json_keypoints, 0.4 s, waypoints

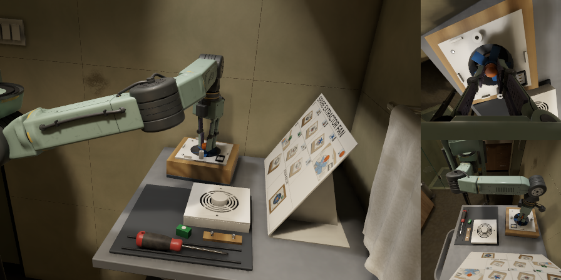R 744 215 93, 1 0 -100, 71 -71 0, 24. Base. Camera 496 -749 522, 24 89 -39, 97 -23 7
{"arm": {"points": [743.7, 214.7, 213.5, 728.7, 230.5, 93.4, 759.9, 199.2, 93.6]}, "base": [0.0, 0.0, 0.000]}

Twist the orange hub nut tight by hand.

{"arm": {"points": [743.9, 215.2, 212.5, 747.0, 230.9, 92.5, 741.7, 198.8, 92.5]}, "base": [-0.1, 0.0, 0.000]}
